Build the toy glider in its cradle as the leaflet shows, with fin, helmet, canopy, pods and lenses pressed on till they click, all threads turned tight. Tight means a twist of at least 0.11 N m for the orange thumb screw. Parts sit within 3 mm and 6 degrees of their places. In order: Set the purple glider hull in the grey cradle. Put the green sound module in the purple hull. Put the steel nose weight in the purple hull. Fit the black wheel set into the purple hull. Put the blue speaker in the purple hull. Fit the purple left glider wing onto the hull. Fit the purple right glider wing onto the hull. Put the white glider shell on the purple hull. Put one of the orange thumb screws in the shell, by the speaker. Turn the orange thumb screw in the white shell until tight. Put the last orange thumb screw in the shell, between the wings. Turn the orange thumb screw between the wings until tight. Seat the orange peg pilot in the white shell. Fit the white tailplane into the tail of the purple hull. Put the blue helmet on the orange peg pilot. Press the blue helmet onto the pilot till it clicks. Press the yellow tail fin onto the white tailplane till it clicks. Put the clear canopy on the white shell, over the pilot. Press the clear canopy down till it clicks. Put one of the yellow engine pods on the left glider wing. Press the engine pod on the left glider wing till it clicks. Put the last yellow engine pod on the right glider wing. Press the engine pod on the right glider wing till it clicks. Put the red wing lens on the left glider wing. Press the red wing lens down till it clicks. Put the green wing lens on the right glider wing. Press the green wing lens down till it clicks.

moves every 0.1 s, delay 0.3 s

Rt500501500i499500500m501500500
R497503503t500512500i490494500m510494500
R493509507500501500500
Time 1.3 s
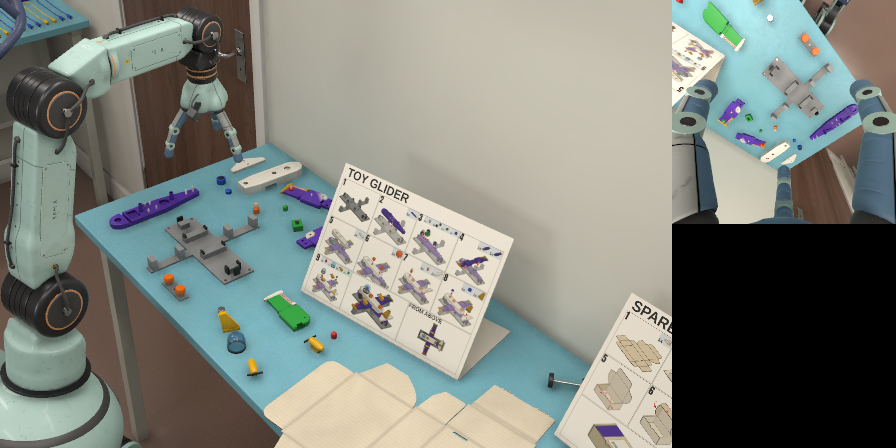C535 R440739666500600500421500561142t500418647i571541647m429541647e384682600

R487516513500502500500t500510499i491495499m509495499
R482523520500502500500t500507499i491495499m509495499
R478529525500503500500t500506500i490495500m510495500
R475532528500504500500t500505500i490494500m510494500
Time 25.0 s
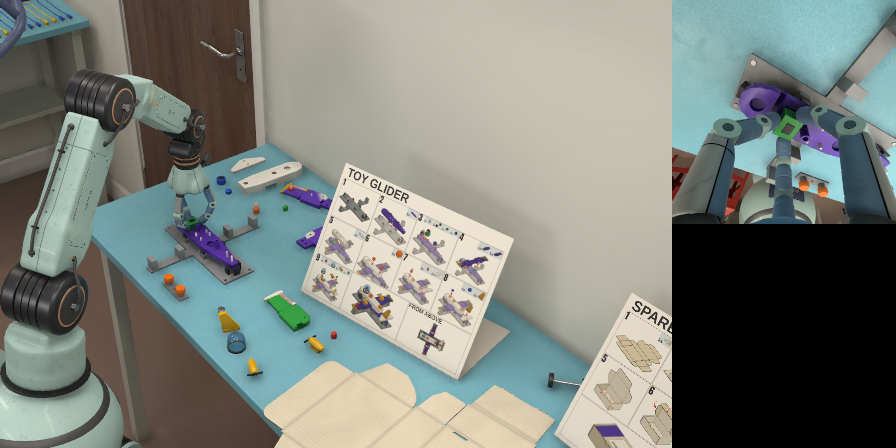C535 R421810700498600498561500420024t500487646i521512646m479512646e397699635

Ri492496498
hold
Rt500501500i494498498m507497497
Ri498499499m502499499
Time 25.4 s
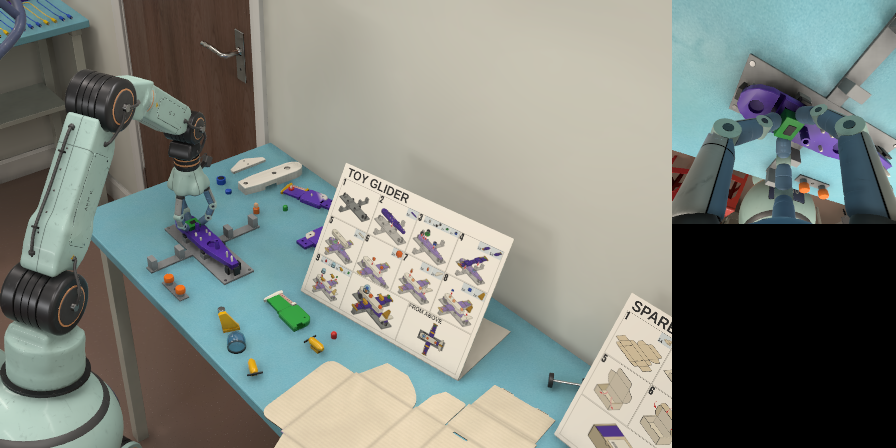C535 R421811700498600498561500420023t500488645i521511646m479511646e397699636

Rt500499500i501501500m499501500
Rt500497500i503502500m497502500
Rt500495500i505503500m496502500
Rt500486501i509505501m493505500
Rt500487501i509506501m496503500
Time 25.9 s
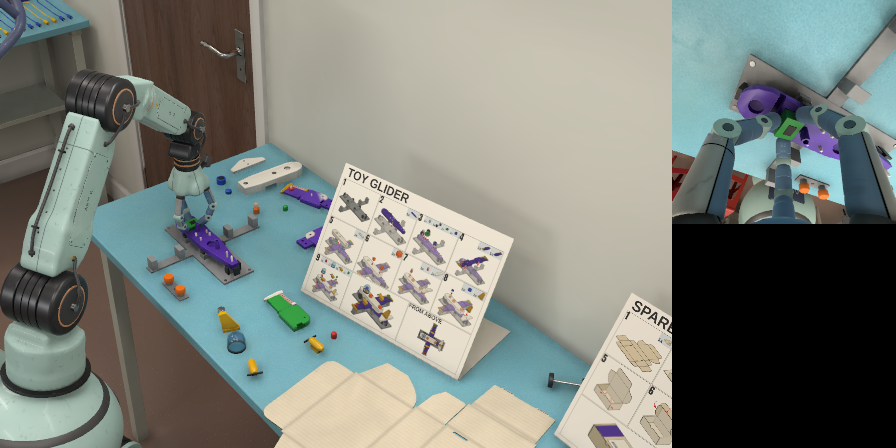C535 R421811700498600498561500420026t500487645i521511646m477512646e397699636

Ri509506501m500501500
R500499500t500496500i507506501m503499500
R500491499t500498500i506505501
R502483496i502501501
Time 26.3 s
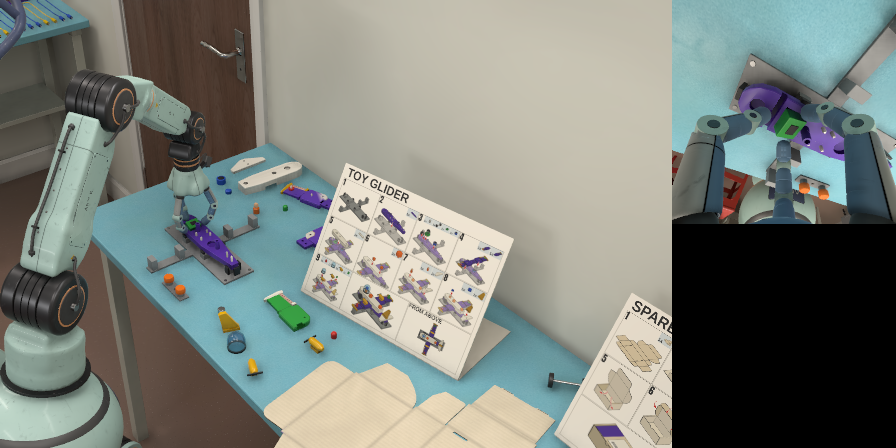C535 R421811700498600498561500421044t500474646i527515646m472516646e397699636

R507481481500502499500i495496500
R513483464501504499500i493495500
R516489452501505499500i494496500
R519495445501506499500t500504500i496498500m503498500
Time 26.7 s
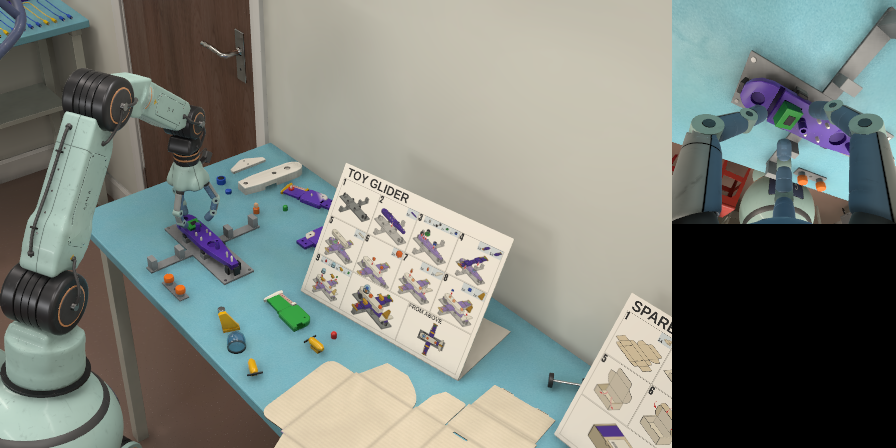C535 R421808700498600498561500420048t500471646i533520647m475515646e397698634

R519499442501506499500i495498500
R519500441500506499500t500504501i495498500m503498501
R519500442499506500500t500504501i495497500m503498501
R520500443499506500500t500501500i499499500m501500500
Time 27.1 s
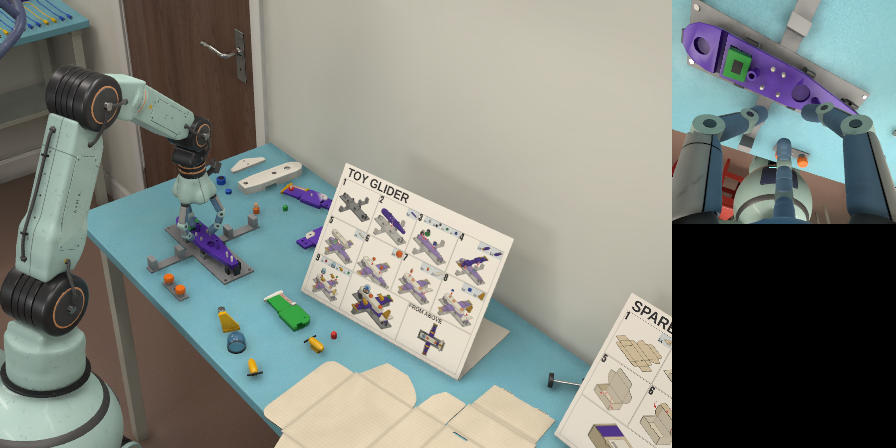C535 R428803680499600500555500416042t500472646i526515647m475514646e395689619

R520500443499506500500t500505498i494496498m506497498
R519502443499506500500t500501500i499500500m501499500
R517509449499506500500t500504499i496498498m505497498
R514517458499505499500t500506498i493496497m507496497
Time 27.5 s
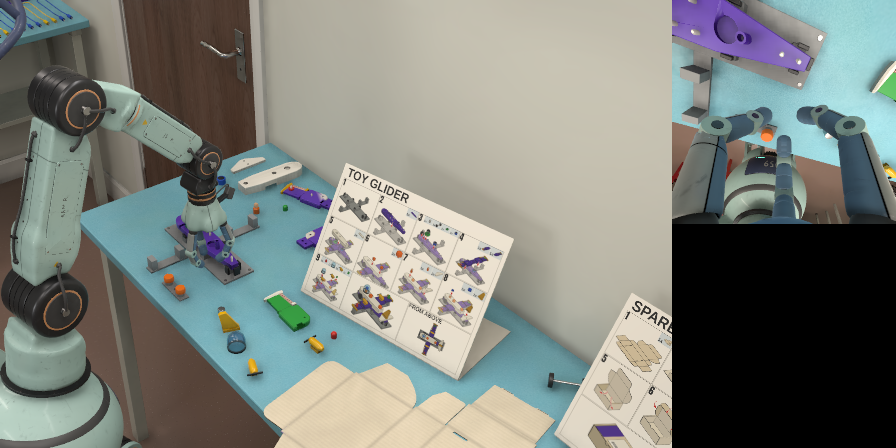C535 R437803652500600501546501411032t500477647i521512647m479512647e391684607

R509520473t500499501i501500501m500500501
R504518489t500497501
R502511497499500500500i504502502m496502502
hold
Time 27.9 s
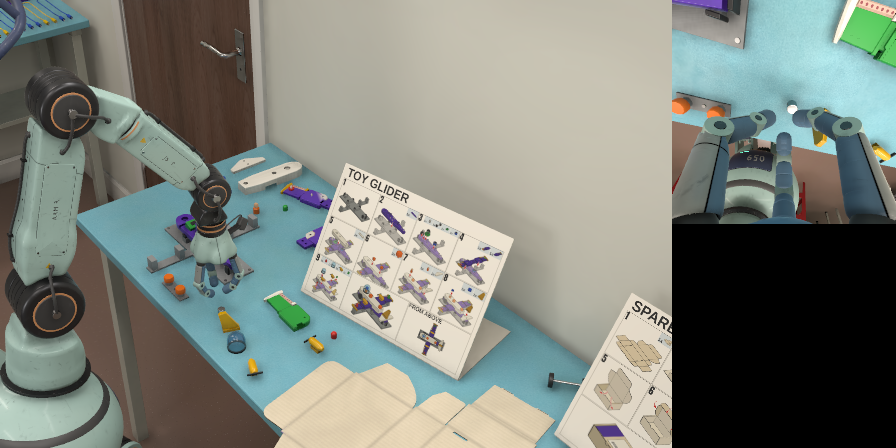C535 R444808631500600501538501408019t500482645i515509644m485509644e390683602

hold
hold
R501507501
R501514502
R501516502
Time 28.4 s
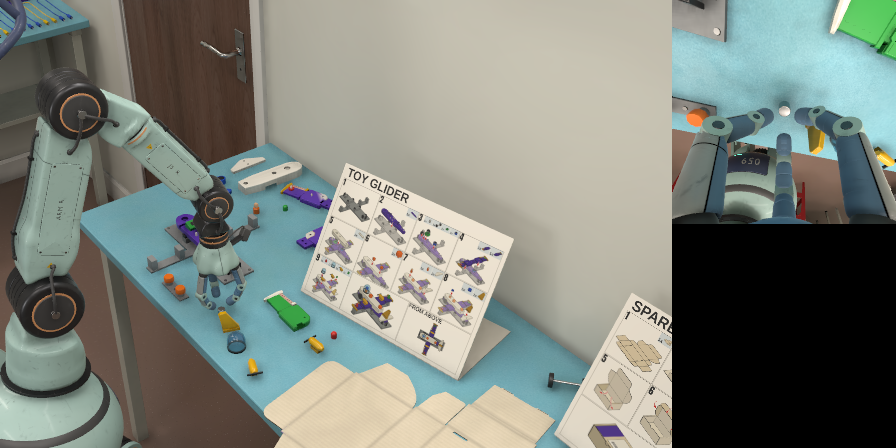C535 R444812629500600500538500408027t500478646i519511647m481511647e393684604

R500514501
R499509500
R500503500
hold
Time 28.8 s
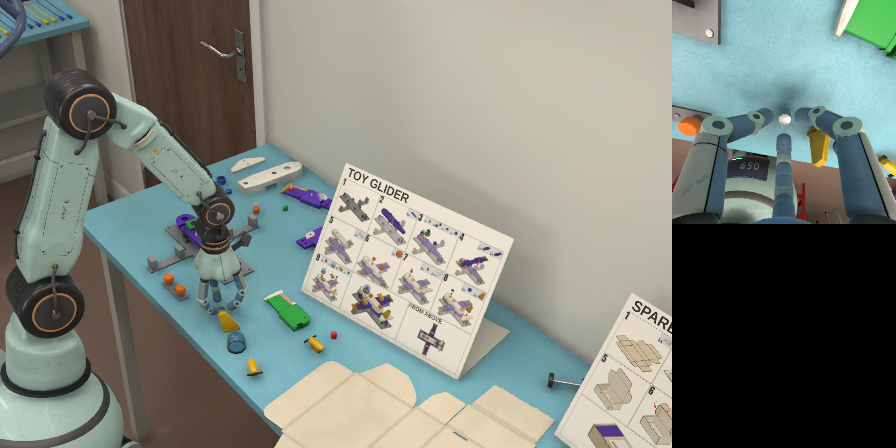C535 R445816630500600500538500408027t500478646i519511647m481511647e397686606

Rt500504500i496498500m505497500
hold
Rt500504500i496498500m505497500
Rt500504500i496497500m505497500
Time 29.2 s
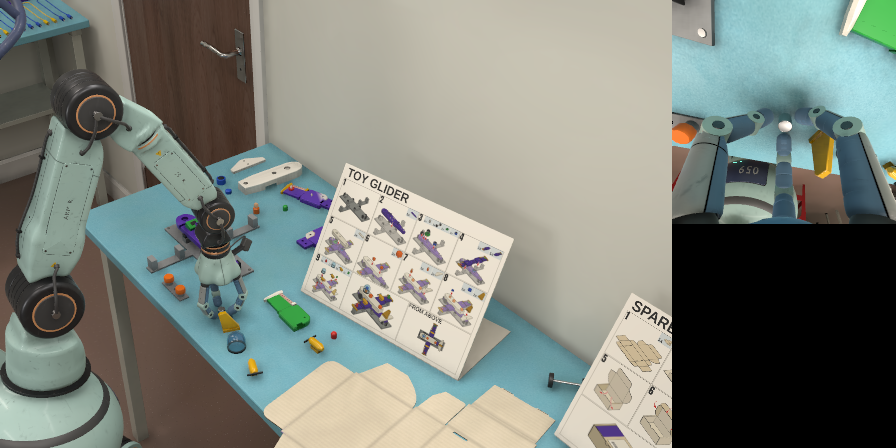C535 R445819630500600500538500408027t500479646i519511647m481511647e399686607

Rt500504500i496497500m505497500
Rt500504500i496497500m505497500
Rt500504500i499500499m501500499
Rt500503498i494497497m506497496
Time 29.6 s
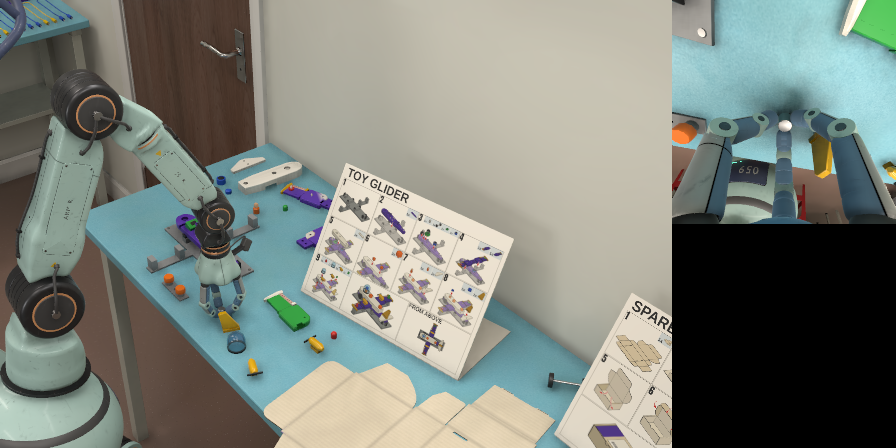C535 R445819630500600500538500408015t500484646i514508647m487507647e399686607

Rt500507496i489494494m511494493
Rt500509495i485491492m515491491
Ri486492492
hold
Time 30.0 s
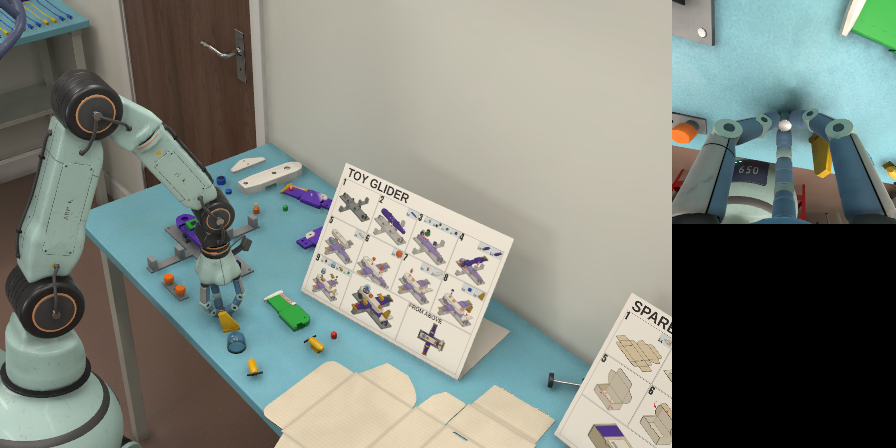C535 R445819630500600500538500408012t500486646i513507647m489507647e399686607

Rt500509495m514493492
hold
hold
R499491501
R495482504
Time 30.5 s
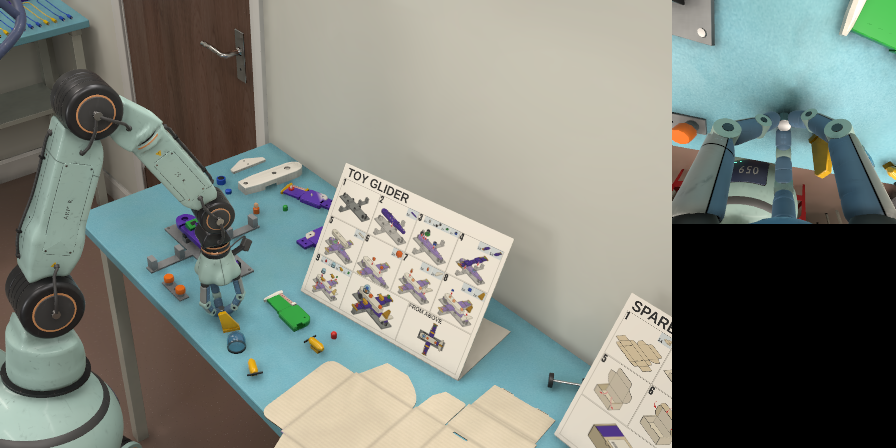C535 R445819630500600500538500408010t500487646i512507646m489505646e399686607

R486478514
R476479524
R468485534500496500500
R463491541500490500500
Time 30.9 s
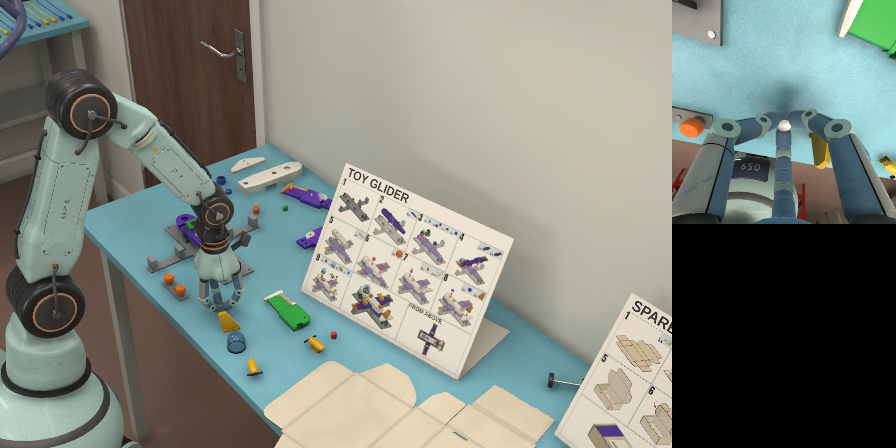C535 R444815631500600500538500408010t500487646i512507646m489506646e395685606

R466494547500478501500
R471496551500467501500
R477497554501462501500
R481496555501463501500
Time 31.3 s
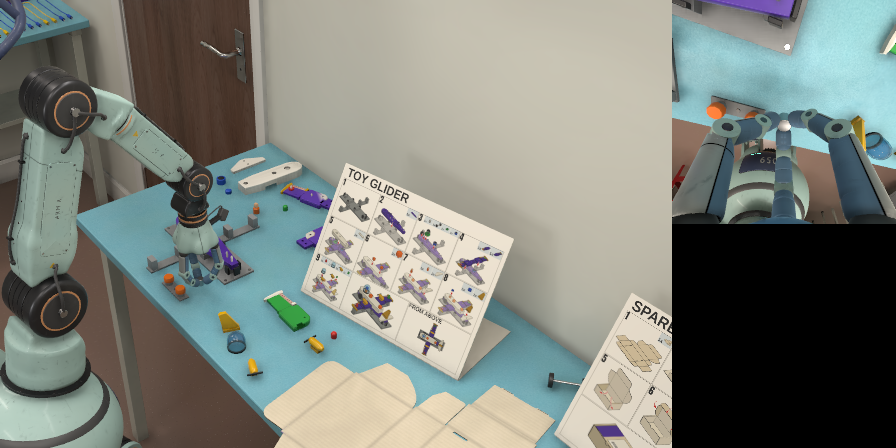C535 R431808645501600500545499411010t500487646i512507646m489506646e388683603

R486496556501471501500
R489497558500481501500
R492498558500490501500
R494499557501495500500
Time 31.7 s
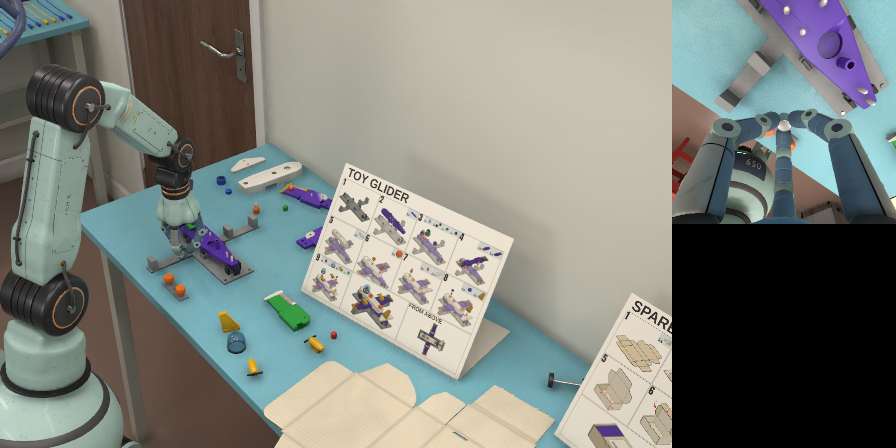C535 R421806668501600500583499445010t500487646i512507646m489506646e390685611

R495501552
R496505545
R497510530
R498512517
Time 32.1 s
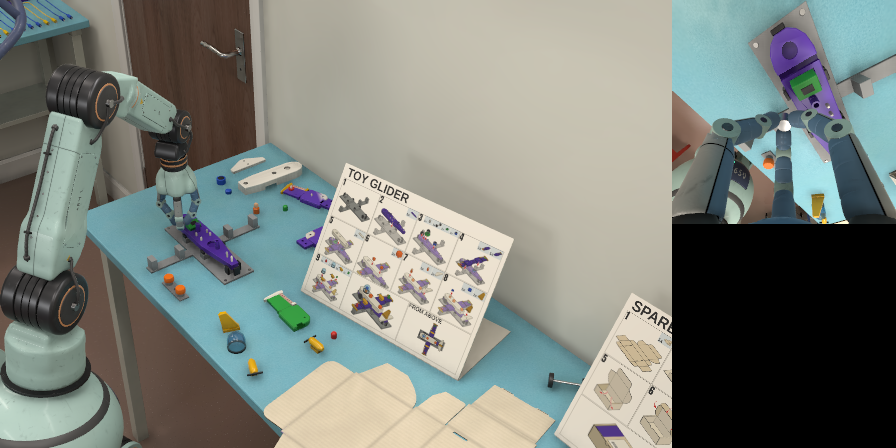C535 R417804690500600499592499461010t500487646i512507646m489506646e393692626

R500507506
Rm514494493
R500500500
hold
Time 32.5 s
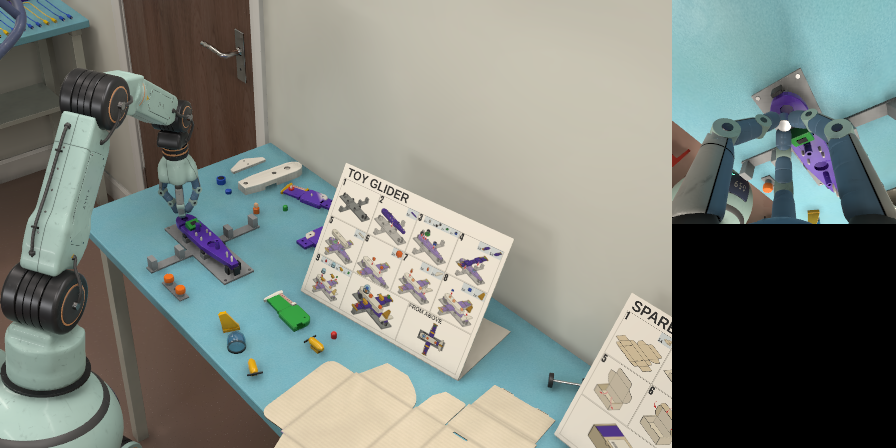C535 R415808707500600499593499462010t500487646i512507646m489506646e394699637

R500500500500499500500
R500500500500493500500
R500500500500484500500
R500500500500475500500
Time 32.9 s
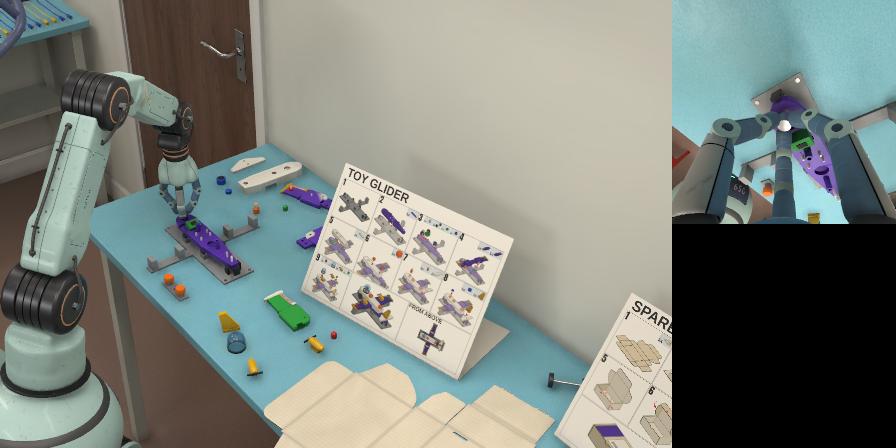C535 R415808707500600500593500462010t500487646i512507646m490506647e395700637

R500500500500469501500
R500500500500473501500
R501500500500481500500
R501500500500490500500
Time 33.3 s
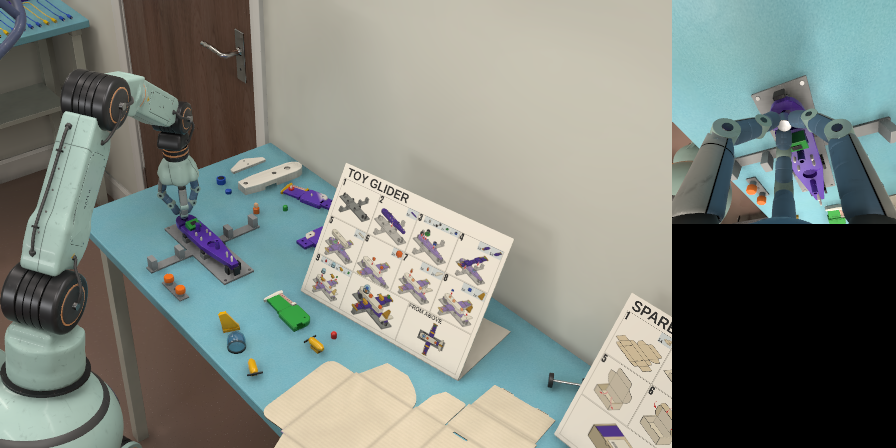C535 R415809707501600500599499484010t500487646i512507646m490506647e395700637

R500500500
hold
hold
R501500500
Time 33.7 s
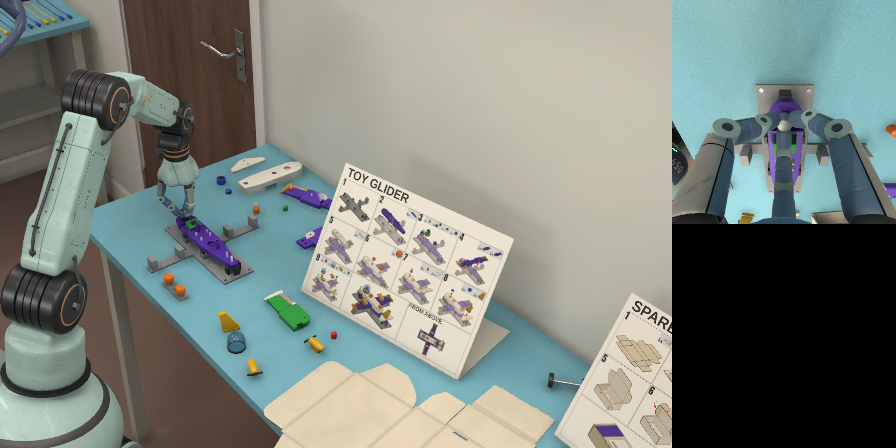C535 R415809707500600500599500513010t500487646i512507646m490506647e395700637

R502501500
R502504500
R501506500
R500506500
R500505500
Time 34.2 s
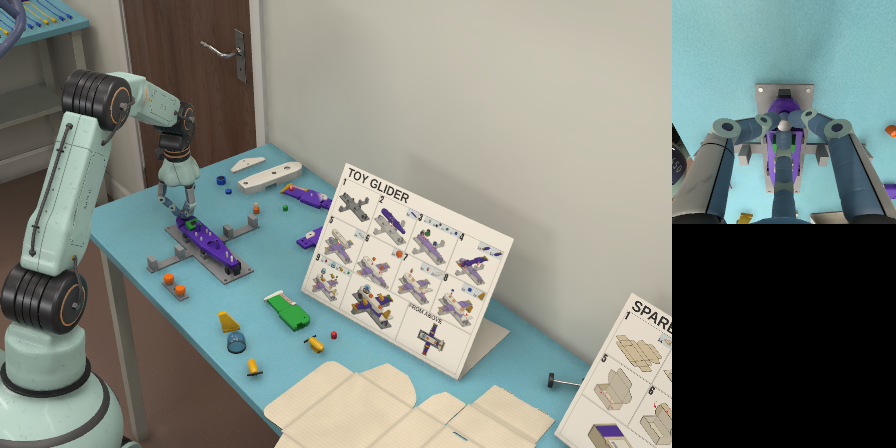C535 R416809707500600500599500514010t500487646i512507646m490506647e395700637

R500503500
hold
hold
Rt500505498i492496496m507497497
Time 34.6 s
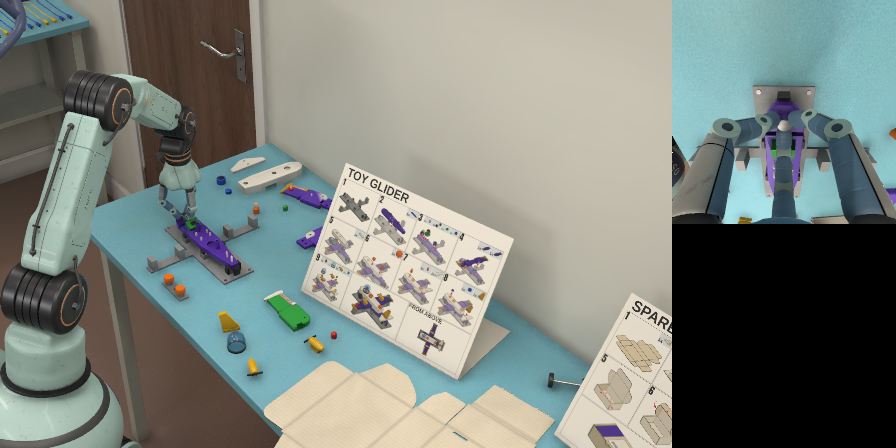C535 R416811707500600500599500514010t500487646i512507646m490506646e395701639

Rt500501500i499500500m501500500
Rt500498500i502501500m498501500
Rt500496500i504502500m496502500
hold
hold
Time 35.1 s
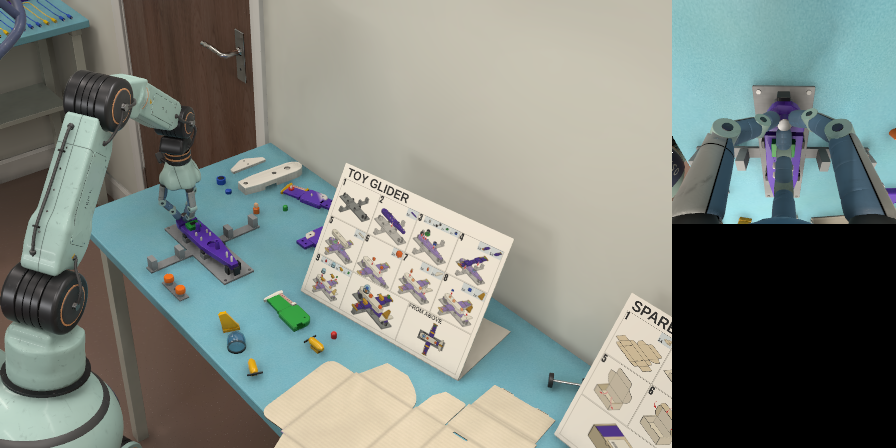C535 R416811707500600500599500514012t500486646i513507647m489506647e395701639

Rt500500499
Rm498502501
R500496500t500501500i502501501
R501487500m497502501
R508480492500498500500t500499501i501501500m497502500
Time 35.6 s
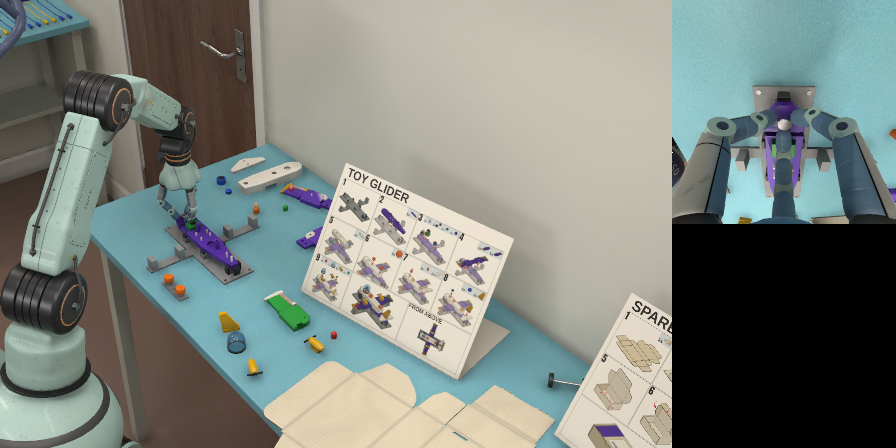C535 R416811707500600500599500514018t500482646i516508646m487507646e395701639

R521478479500496500500m498501500
R532481468500494500500t500487501i509506500m490506500
R539485462500492500500t500476501i519512500m480511500
R542488460500491500500t500467500i528517500m472516500
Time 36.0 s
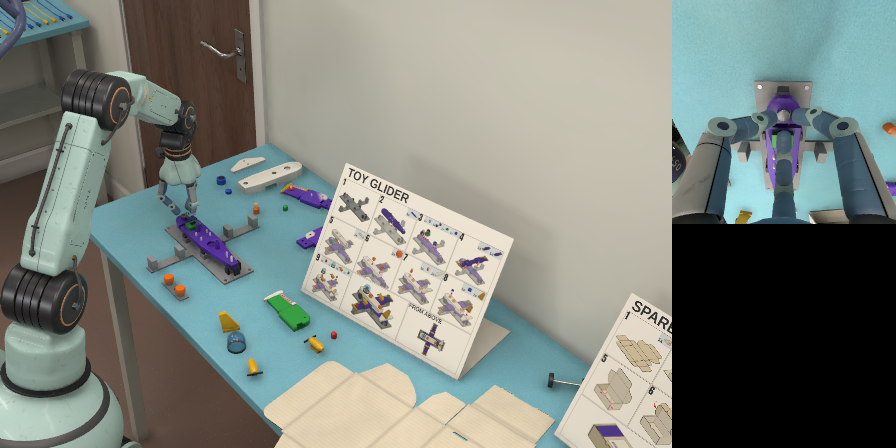C535 R417806706500600500599500515021t500483646i517509647m484509647e395699636

R543489458499491499500t500473500i524514500m476514500
R542489458499492499500m485509499
R543489458499492500500m493504499
R543489458499491500500
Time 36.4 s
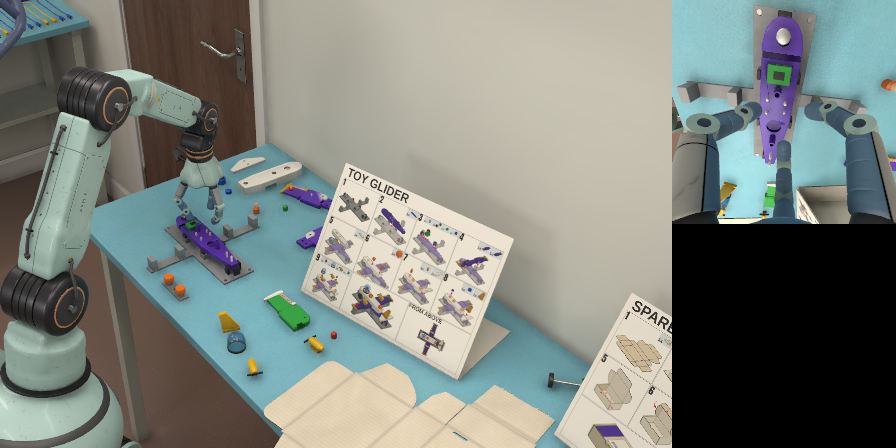C535 R433799690500600501596500526063t500459647i534520647m466519647e398693625

R543489458499491500500
R541490460500492499500
R539491462500492499500
R531496469499494500500
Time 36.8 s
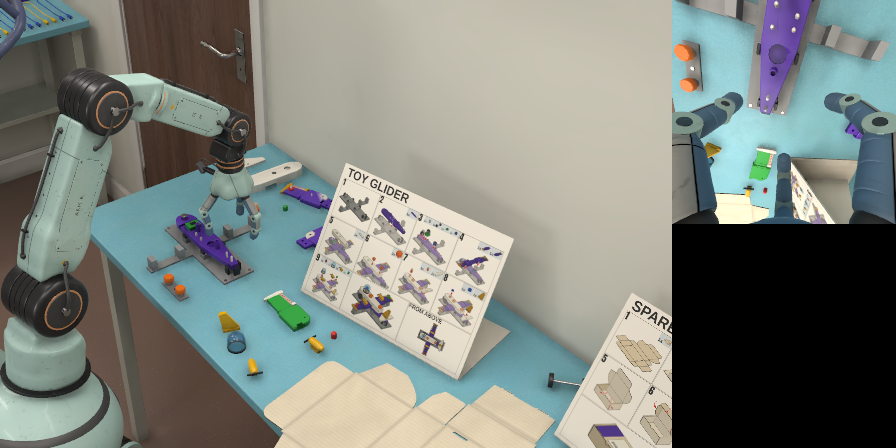C535 R452795671499600500592500539096t500443647i548528647m452528647e400690617

R521502479499496500500
R512503489499497499500
hold
R500501499
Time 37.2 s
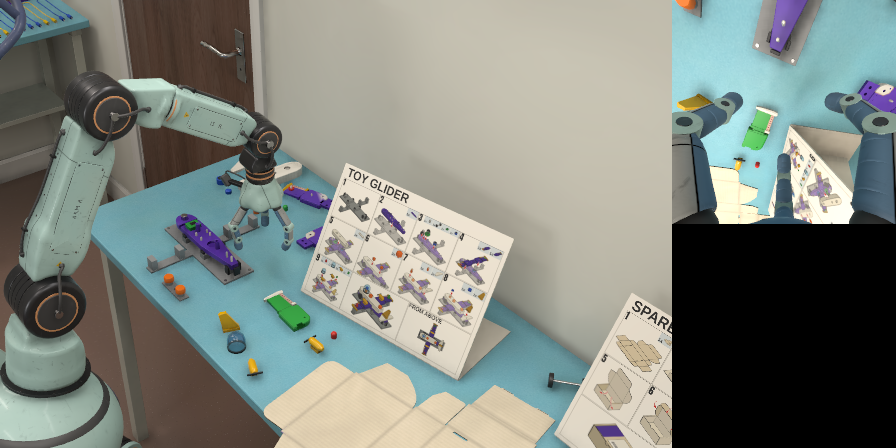C535 R468791655499600501587500549097t500443647i548528647m451528647e404690612

hold
hold
hold
B500497499
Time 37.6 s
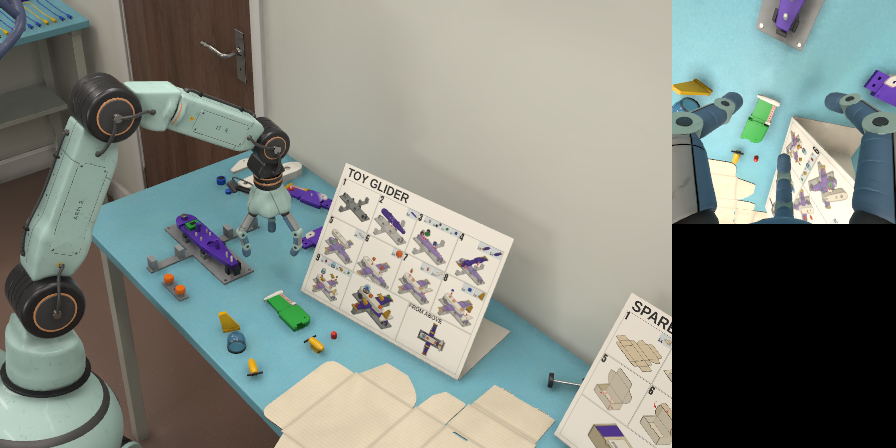C535 R471792652500600500586500551097t500443647i548528647m451528647e405690612

B501494497
R501500500 B501490496
B502487495
B502484494
B502481493
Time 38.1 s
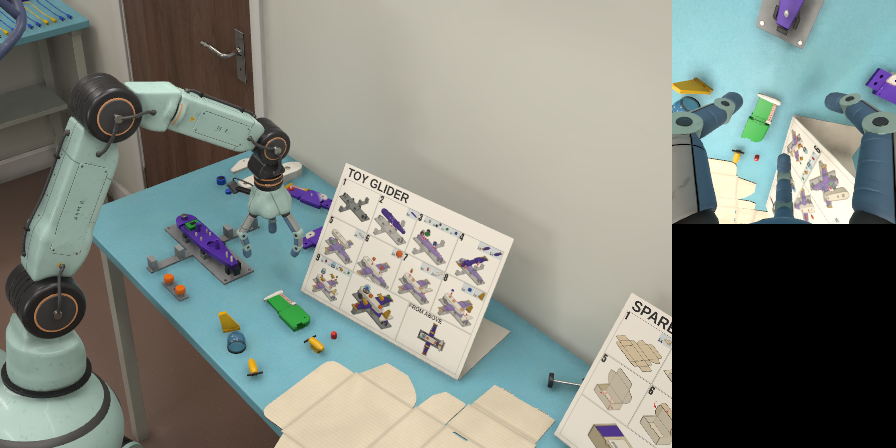C535 R471792652500600500586500551097t500443647i549528647m451528647e406690611

B502478492
B503476490
B503474489
B503471488
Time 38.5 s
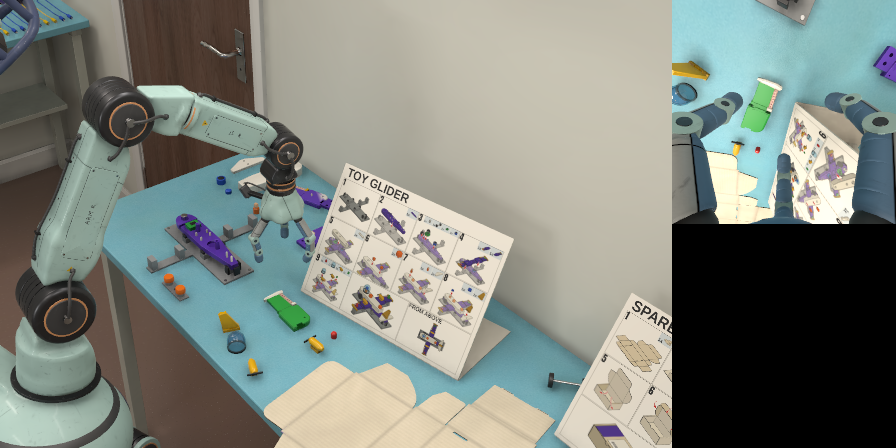C535 R479792646500600500587500549097t500443647i549528647m451528647e412690608

B503469488
B504467487
B504465486
B504464486
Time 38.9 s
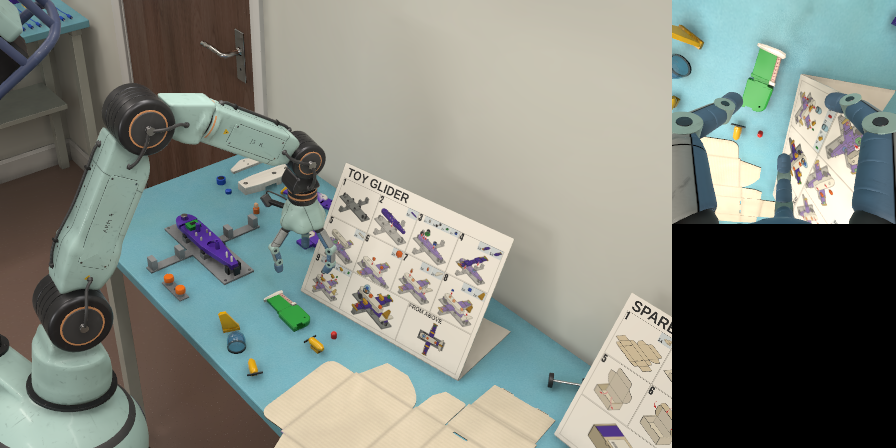C535 R489792638500600500588500547097t500443647i549528647m451528647e423690600

B504463485
B504462485
B504461484
B504462485
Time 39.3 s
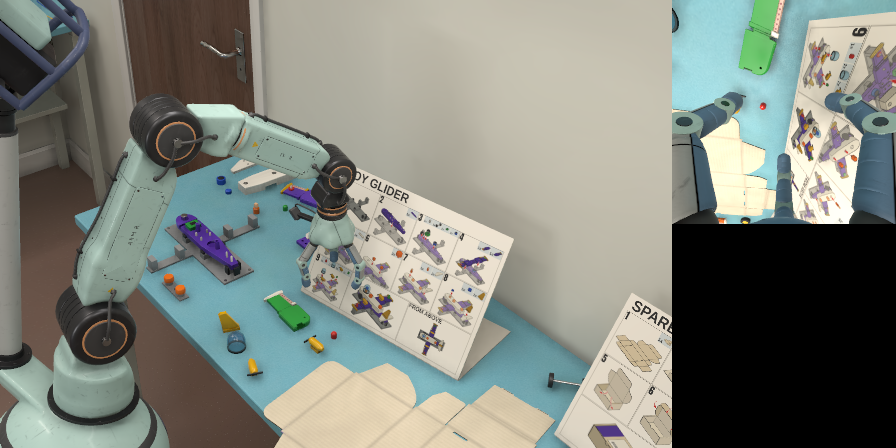C535 R504792626500600500590500543097t500443647i549528647m451528647e436690590

B504461485
B504461485
B504462484
B504462485
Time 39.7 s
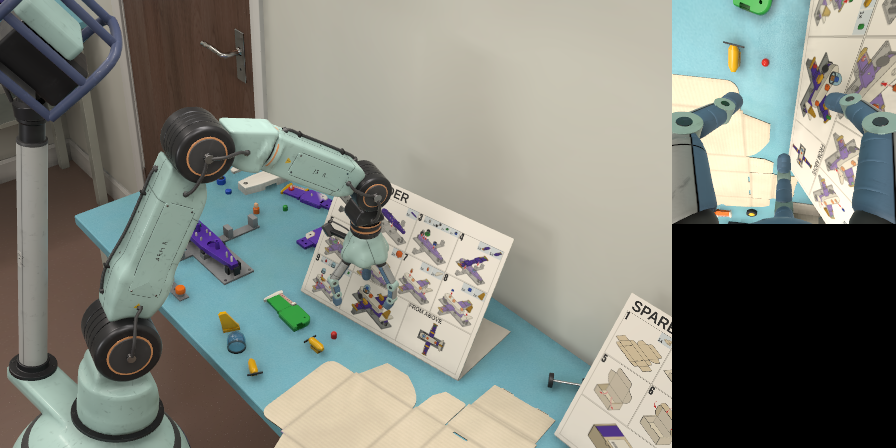C535 R522792609500600500592500538097t500443647i549528647m451528647e451690579

B504463485
B504465486
B504467487
B504468487
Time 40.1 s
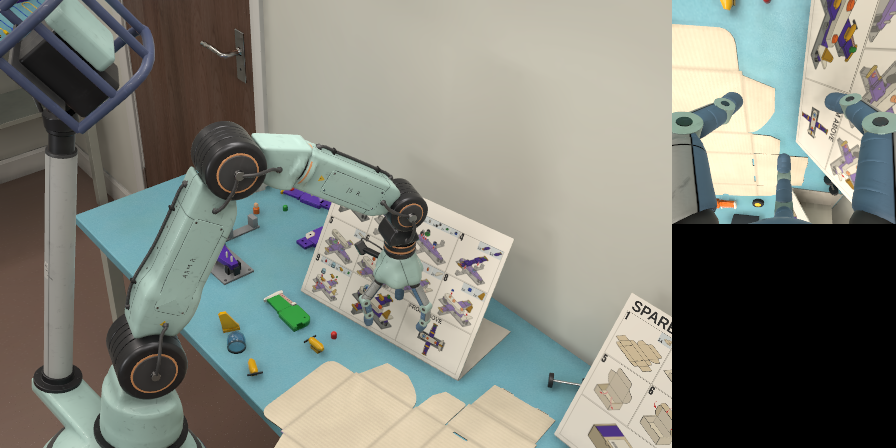C535 R537792593500600500594500534097t500443647i549528647m451528647e464690566

B504470488
B503472489
B503475490
B502477491
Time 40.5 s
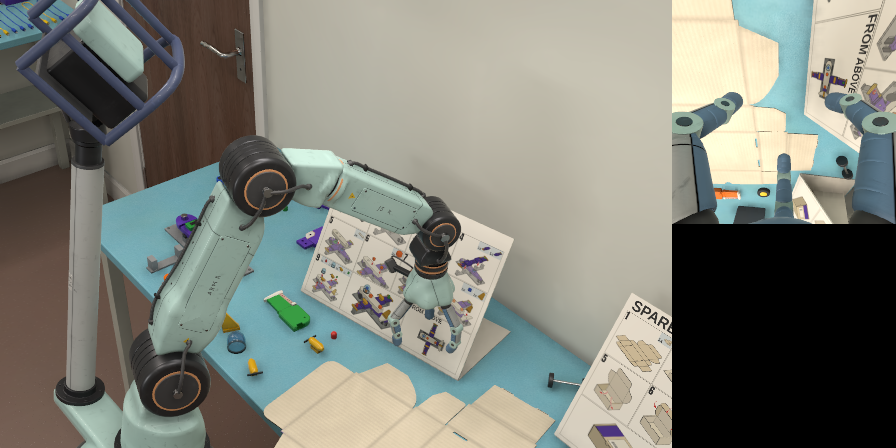C535 R550792579500600500595500530097t500443647i549528647m451528647e476690555

B502480492
B502483493
B502486494
B501489496
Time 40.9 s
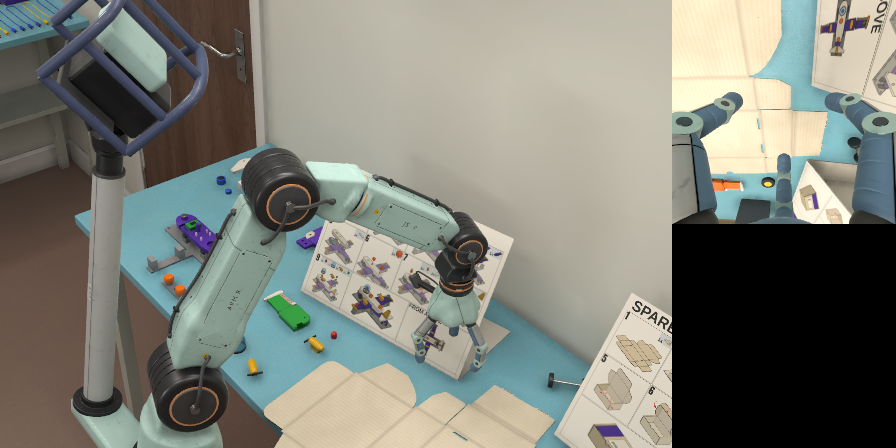C535 R559792568500600500596500527097t500443647i549528647m451528647e485690546

B501492497
hold
B500499499
hold
